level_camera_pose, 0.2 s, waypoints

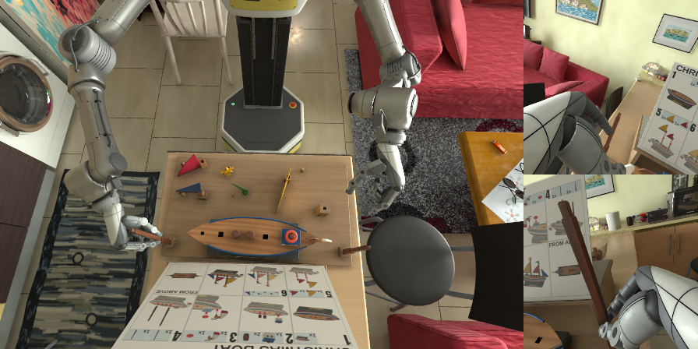R -290 765 77, 71 69 -13, -16 -1 -99, 0, tips 16 37 133, 18 56 135, 7 47 71, -11 45 63. L 243 643 161, -60 64 -48, -63 0 78, 28, tips 14 -20 134, 17 -82 135, 7 -47 80, -11 -44 72. Base. Camera 1767, 0 94 33, 100 0 0
R428691269571569487484499401000t500500500i500500500m500500500r500500500 L561661290440564452437500578028t500500500i500500500m500500500r500500500 B500500500

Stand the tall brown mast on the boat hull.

R430680270570570487483499402000t505538481i508462476m500500497r499502497 L561661290440565453438500578028t500501499i499501500
